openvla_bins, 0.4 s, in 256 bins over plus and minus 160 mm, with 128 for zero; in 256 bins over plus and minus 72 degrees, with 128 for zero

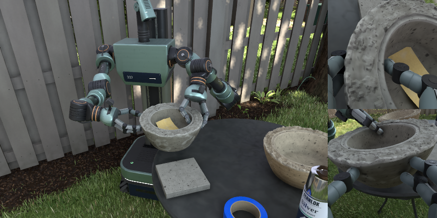R -96 48 975, 98 18 4, -7 58 -81, 63, tips 0 -41 145, 12 45 146, -12 33 146. L 103 50 966, -21 95 -25, -97 -24 -10, 31, tips 0 8 140, 12 -40 149, -12 -41 149. Camera 1330, -4 -90 -44

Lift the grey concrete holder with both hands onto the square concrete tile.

123 136 111 128 137 133 98 128 127 128 128 130 128 128 129 128 122 143 98 129 138 134 34 128 129 129 128 128 128 128 128 128
